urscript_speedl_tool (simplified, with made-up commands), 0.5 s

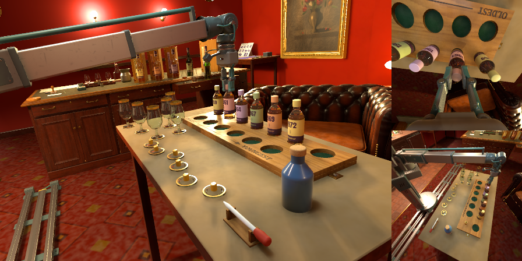R 112 164 998, 0 100 0, -61 0 80, 19. Base. Camera 309, -3 31 95, 100 9 0

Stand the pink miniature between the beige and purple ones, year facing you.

speedl(in_tool([-0.001, 0.000, 0.021, 0.00, 0.00, 0.00]), a=5)
rq_move(255)
set_base([0.000, 0.000, 0.000])
